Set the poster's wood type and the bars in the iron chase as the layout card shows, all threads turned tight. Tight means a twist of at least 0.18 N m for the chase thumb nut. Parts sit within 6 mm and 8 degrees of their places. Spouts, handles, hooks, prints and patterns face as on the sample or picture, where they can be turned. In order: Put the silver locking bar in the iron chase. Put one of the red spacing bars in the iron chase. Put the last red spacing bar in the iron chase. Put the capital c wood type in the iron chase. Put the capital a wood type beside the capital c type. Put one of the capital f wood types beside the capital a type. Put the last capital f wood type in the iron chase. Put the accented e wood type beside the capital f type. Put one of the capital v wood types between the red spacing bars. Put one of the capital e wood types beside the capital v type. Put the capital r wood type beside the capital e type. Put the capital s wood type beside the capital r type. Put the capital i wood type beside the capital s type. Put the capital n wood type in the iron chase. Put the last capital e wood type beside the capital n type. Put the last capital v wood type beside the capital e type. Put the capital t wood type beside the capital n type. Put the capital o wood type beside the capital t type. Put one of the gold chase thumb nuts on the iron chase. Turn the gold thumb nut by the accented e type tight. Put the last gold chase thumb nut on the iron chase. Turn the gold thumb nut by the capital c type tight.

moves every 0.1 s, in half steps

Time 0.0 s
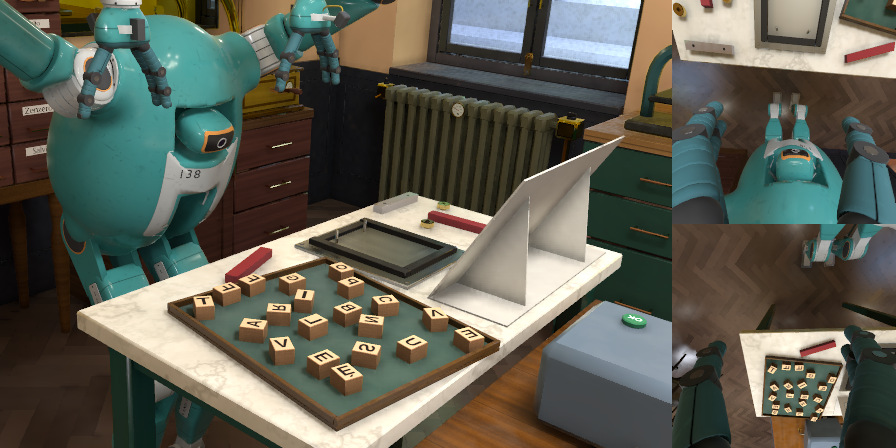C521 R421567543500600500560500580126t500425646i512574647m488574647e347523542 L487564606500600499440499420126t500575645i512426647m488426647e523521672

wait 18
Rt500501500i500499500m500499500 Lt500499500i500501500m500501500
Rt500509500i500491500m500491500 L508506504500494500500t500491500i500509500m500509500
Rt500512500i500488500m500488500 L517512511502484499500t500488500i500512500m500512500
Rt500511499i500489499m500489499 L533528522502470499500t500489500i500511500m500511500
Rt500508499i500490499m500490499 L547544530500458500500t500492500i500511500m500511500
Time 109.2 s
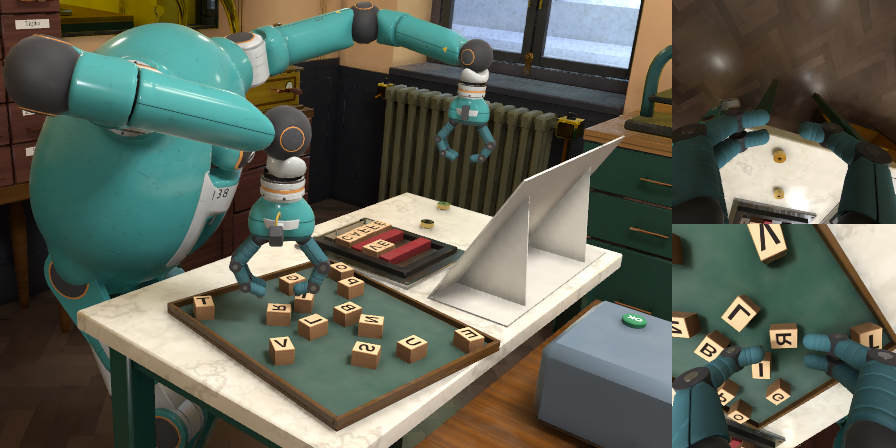C521 R487623493500600500400500498038t500472630i512526631m488527631e417545474 L576614666500600500592500462029t500523630i512478631m488478631e515546710

hold
hold
R501510502
R503522501
R502526499
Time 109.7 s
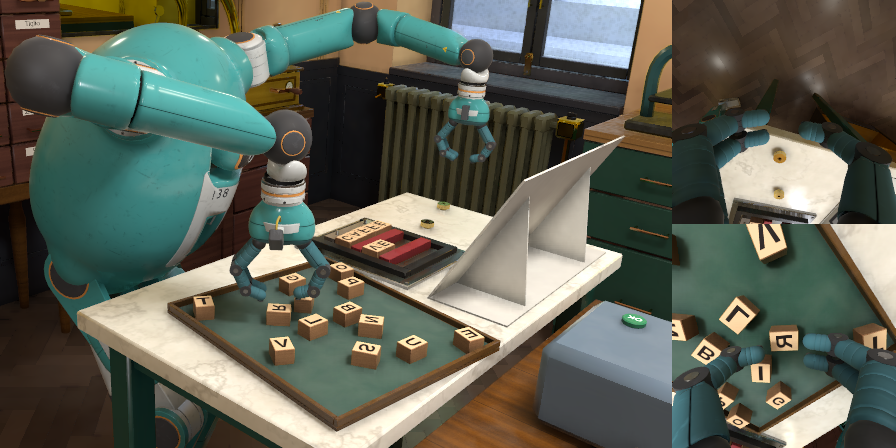C521 R487625494500600499400500498038t500472630i512526631m488527631e418546473 L576614666500600500592500462029t500523630i512478631m488478631e515546710

R500522500
R500516500
R500512500
hold
hold
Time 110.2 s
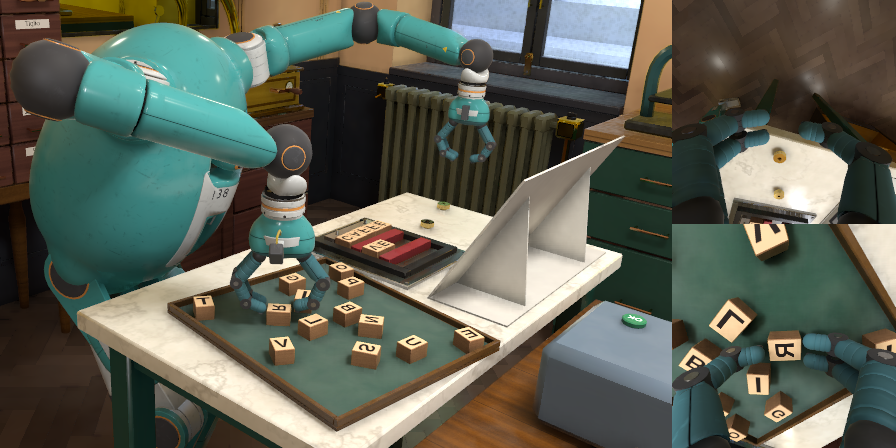C521 R487629494500600499400500498038t500472630i512526631m488527631e419547473 L576614666500600500592500462029t500523630i512478631m488478631e515546710

hold
Rt500506500i500495500m500494500
hold
Ri500495500
Ri500495500m500494500
Rt500499499i500498499m500498499
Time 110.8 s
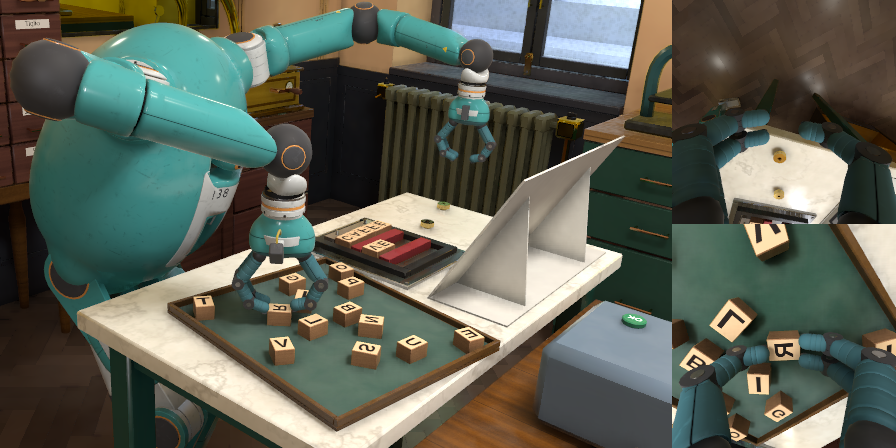C521 R487629494500600499400500498029t500477630i512522631m488522631e419547473 L576614666500600500592500462029t500523630i512478631m488478631e515546710

Rt500501497i500498498m500497498
R500496500i500499499m500499499
R500488500t500505498i500497499m500497499
R501474502i500496499m500496499
R501458502
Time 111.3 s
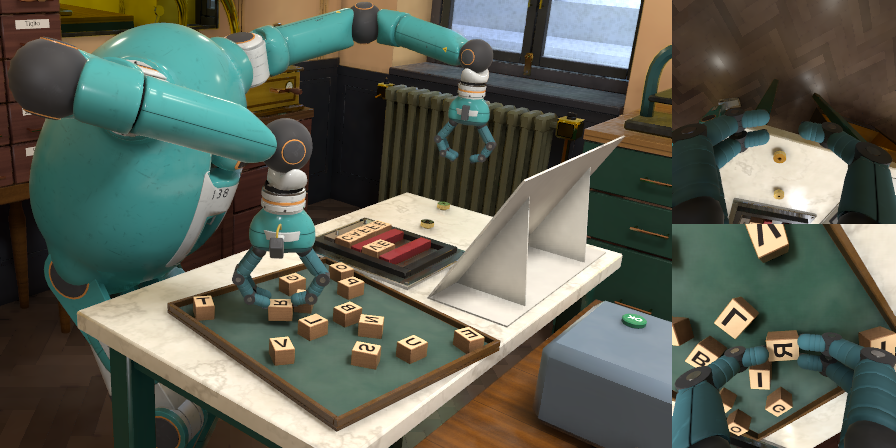C521 R487626494500600499400500498028t500476629i512521631m488521631e419546473 L576614666500600500592500462029t500523630i512478631m488478631e515546710

R506456511501502502500t500506498i500495498m500495498
R516464526501506502500i500494498m500494498
R530476549500512500500t500507497e541490503
R542490572500520500500
R556496593500524500500t500509496i500493497m500493497
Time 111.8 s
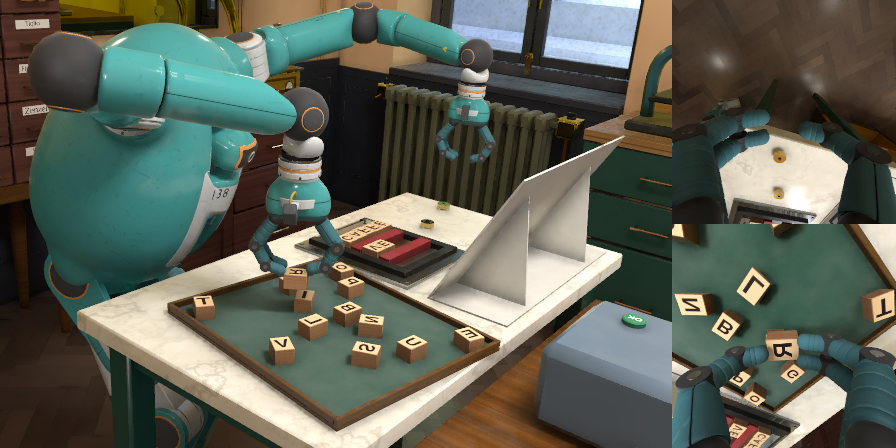C521 R494618504500600500400500507028t500476630i512521631m488521631e427544474 L576614666500600500592500462029t500523630i512478631m488478631e515546710

R563500607500528500500
R567500612500530500500
R567500614500530500500t500510495i500492497m500492497
R567500612500530500500e618490559
R567498612501530497500e610490567
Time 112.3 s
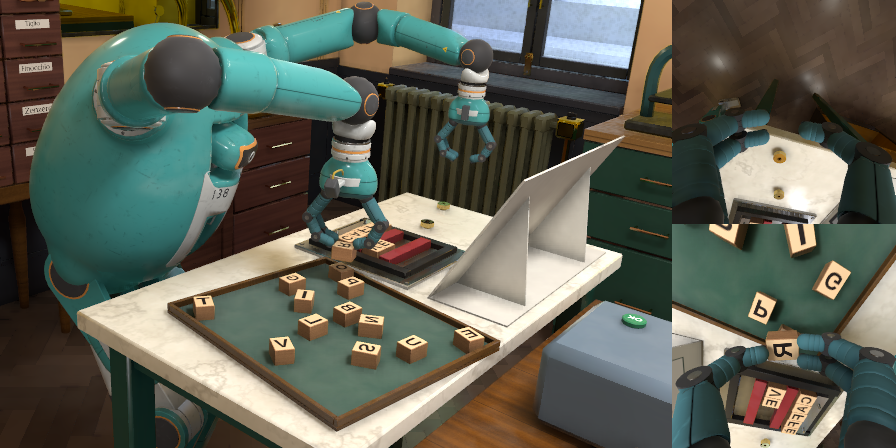C521 R512618534499600500406499534027t500476630i512521631m488521631e459543484 L576614666500600500592500462029t500523630i512478631m488478631e515546710

R568500616501532497500e605498576
R565504613500532500500e599506584
R561508604500528500500e584506583
R555512591501522497500
R539516569501518497500
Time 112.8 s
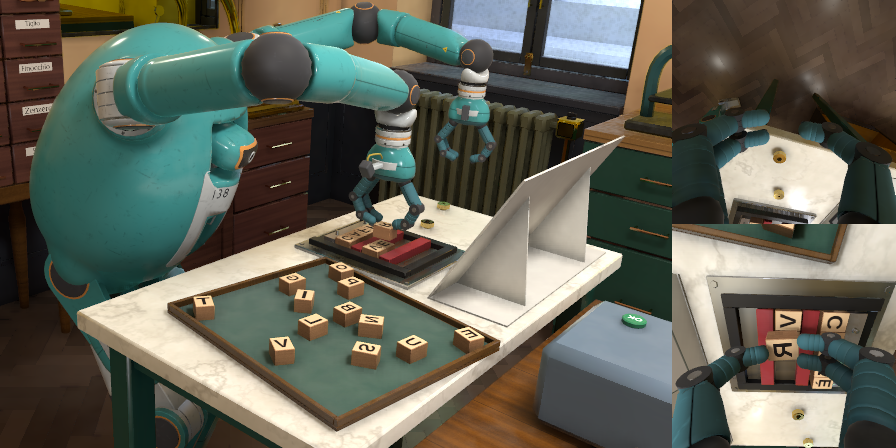C521 R529620563499600500418499557027t500476630i512521631m488521631e484544506 L576615666500600500592500462029t500523630i512478631m488478631e515547710

R525510542499512498500
R514506523
R505502509500502500500
hold
R499500498502500499500
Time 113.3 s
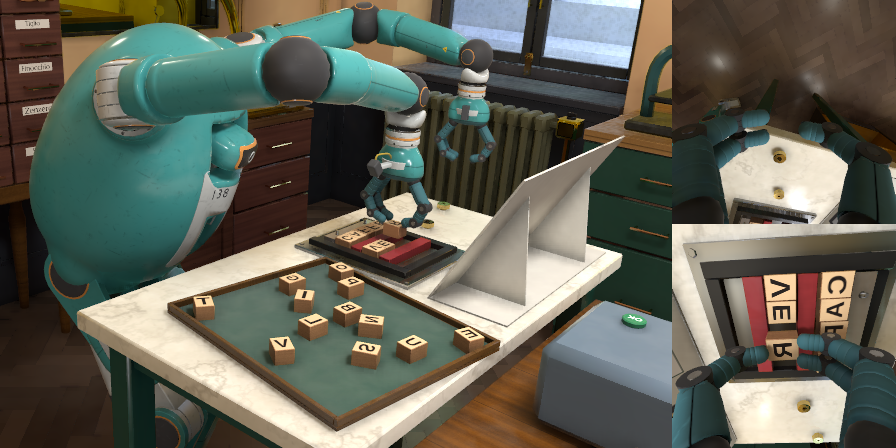C521 R533621570500600500422500562027t500476630i512521631m488521631e489546512 L576614666500600500592500462029t500523630i512478631m488478631e515546710

hold
hold
R500502500
R499506498
R497510497
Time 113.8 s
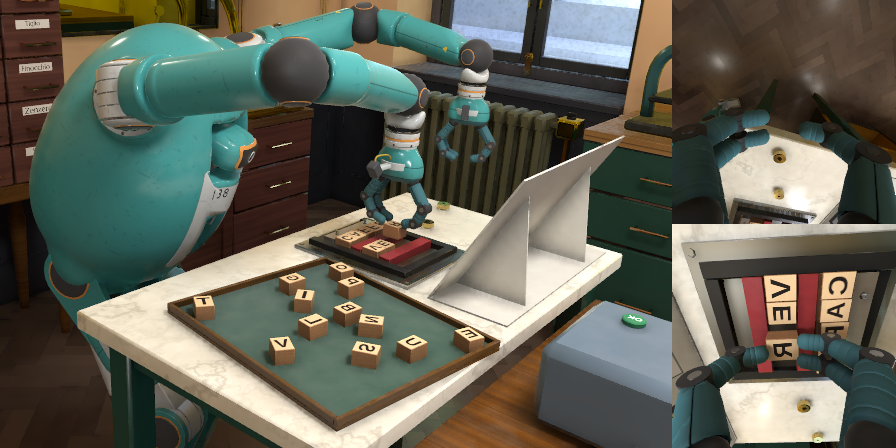C521 R533622569500600500421500562027t500476630i512521631m488521631e488546511 L576614666500600500592500462029t500523630i512478631m488478631e515546710

R497510499
R500512500
R500512500
R499510498
R497508499
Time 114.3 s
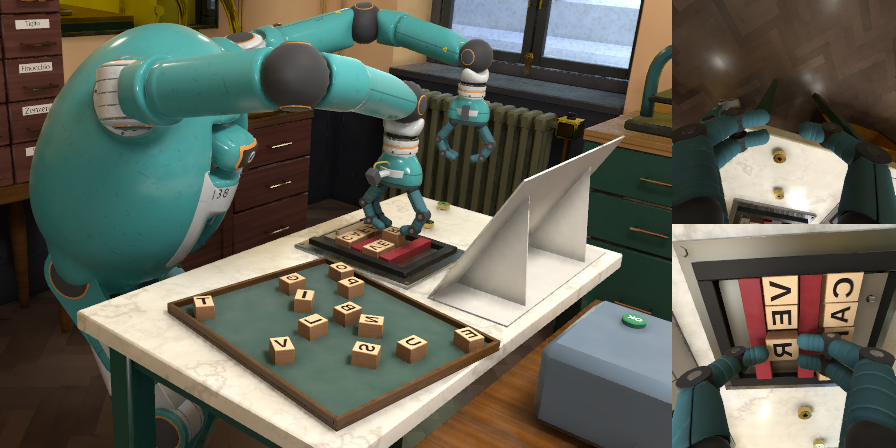C521 R532625569500600500422500562027t500476630i512521631m488521631e489547511 L576614666500600500592500462029t500523630i512478631m488478631e515546710

R500508500
R500508500
R500508500
R499508498
R499510498
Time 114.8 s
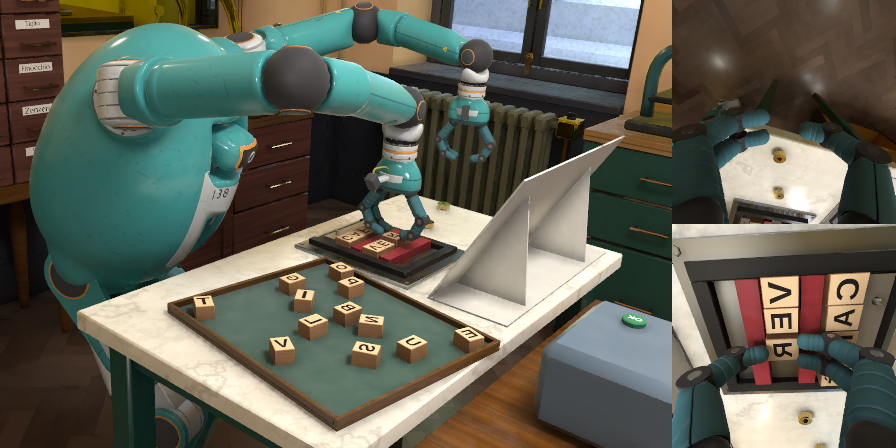C521 R532627569500600500422500562027t500476630i512521631m488521631e489549511 L576614666500600500592500462029t500523630i512478631m488478631e515546710

R499512498
R497510499
hold
hold
hold
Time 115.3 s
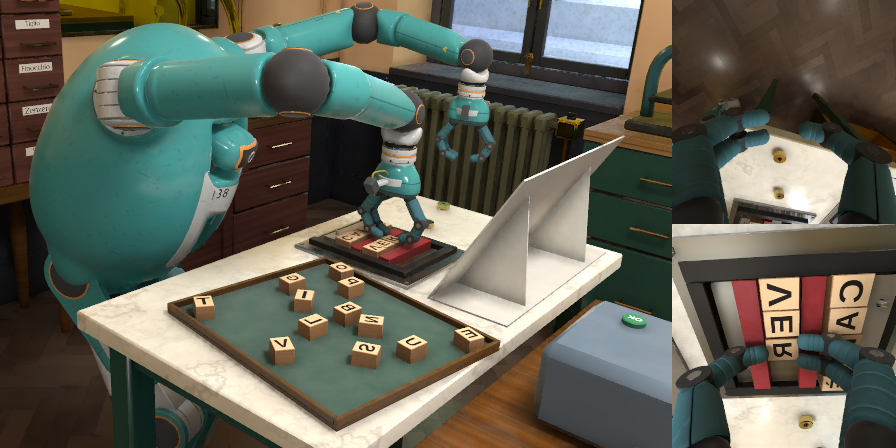C521 R532628569500600500421500562027t500476630i512521631m488520631e489549511 L576614666500600500592500462029t500523630i512478631m488478631e515546710

Rt500509496i500493497m500493497
R500502500t500504498i500497499m500497499
R500500500t500499500i500501500m500501500
R499498498t500498500i500502500m500502500
R499494498t500496500i500504500m500504500
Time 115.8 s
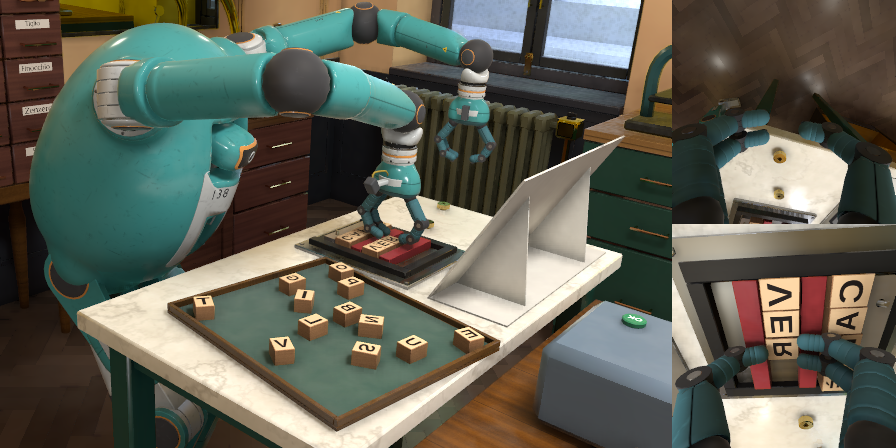C521 R532628569500600500422500562029t500475630i512521630m488521631e489549511 L576614666500600500592500462029t500523630i512478631m488478631e515547710

R500484500t500495500i500506500m500506500
R499466498t500497500
R499452492t500499500
R496452472500496500500
R492462448500494500500
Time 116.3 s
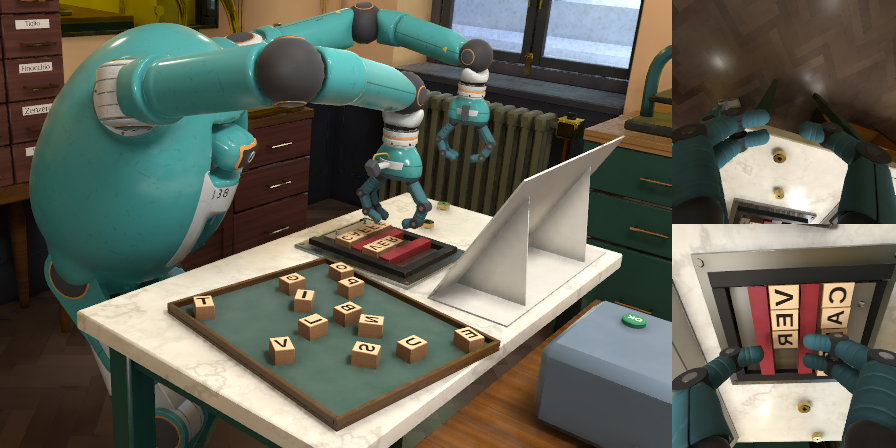C521 R531619566500600500421500561038t500471630i512527631m488527631e486545508 L576614666500600500592500462029t500523630i512478631m488478631e515546710

R489476415500490500500e453486444
R484490387500486500500e437494429
R481498367500484500500e427502424
R482500356500482500500e420506428
R480502352499482503500e421508437
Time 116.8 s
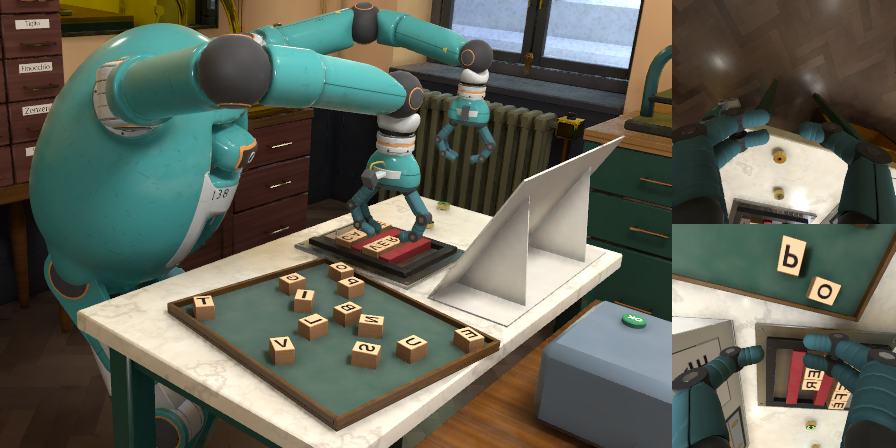C521 R527616534501600501414500550038t500471630i512527631m488527631e468544490 L576615666500600500592500462029t500523630i512478631m488478631e515547710

R481500354498482501500e425508448
R482502352500482500500e425506456
R483500353500482500500
R483504353500482500500
R482512358500482500500
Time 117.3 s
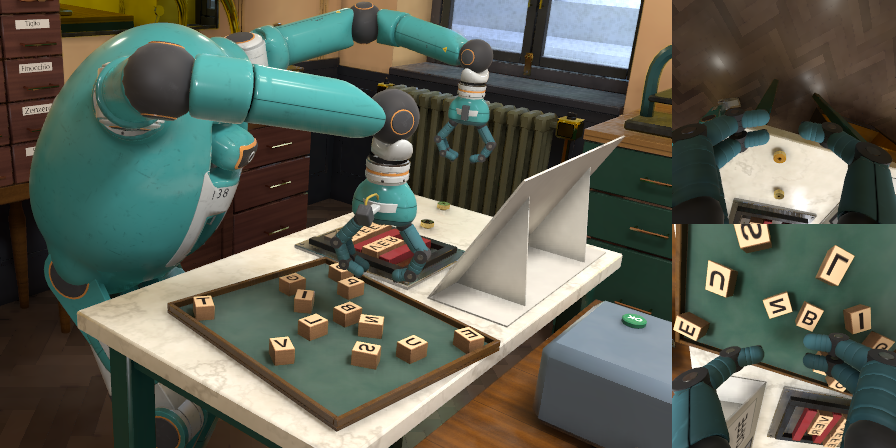C521 R522616494500600501406500535038t500471630i512527631m488527631e449546479 L576614666500600500592500462029t500523630i512478631m488478631e515546710

R486522374500484500500
R489528396497486499500
R492524429497490499500
R496514457
R498506482498498501500
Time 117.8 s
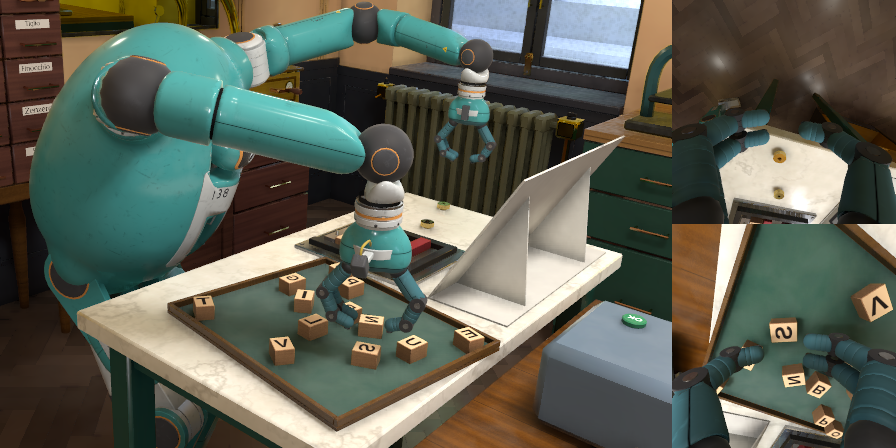C521 R518622469500600500403500526038t500471630i512527631m488527631e445550476 L576614666500600500592500462029t500523630i512478631m488478631e515546710

R501502496
hold
hold
R500512500
R500524500
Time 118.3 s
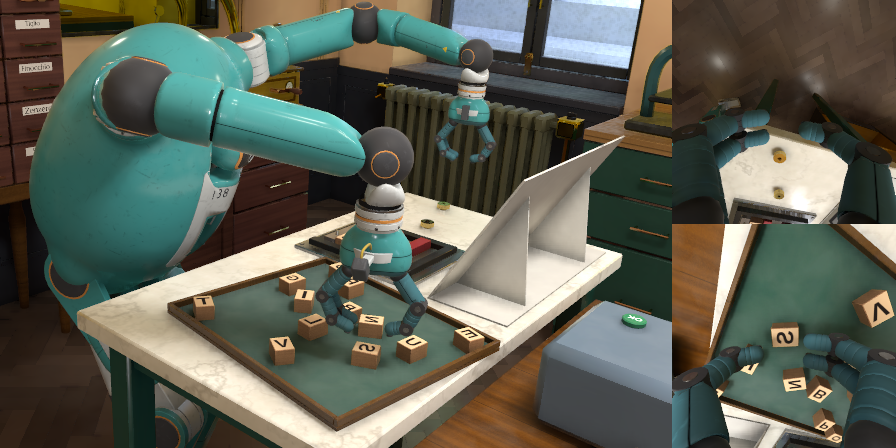C521 R518623469500600500403500525038t500471630i512527631m488527631e445551476 L576614666500600500592500462029t500523630i512478631m488478631e515546710

R499528498
R500526500e504502499
R500520500e503498501
R501512502
hold
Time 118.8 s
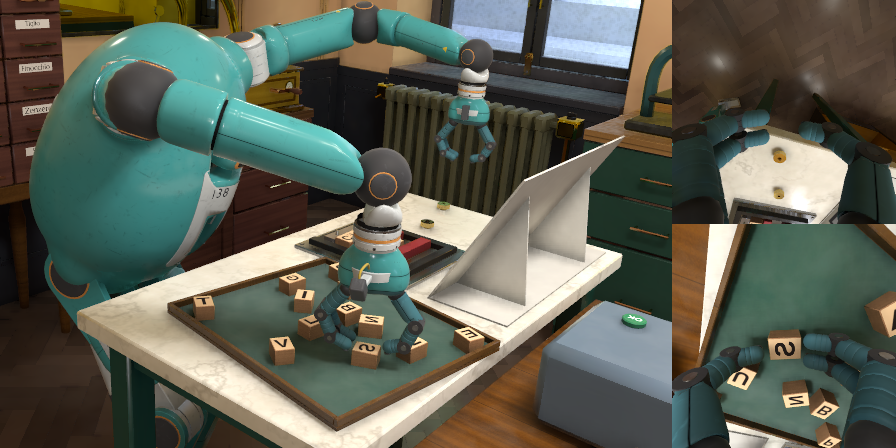C521 R518629468500600500403500525038t500471630i512527631m488527631e446552476 L576614666500600500592500462029t500523630i512478631m488478631e515546710

hold
hold
Rt500506500i500496500m500495500
Rt500507500i500495500
Ri500495500m500494499
Ri500495500m500494499
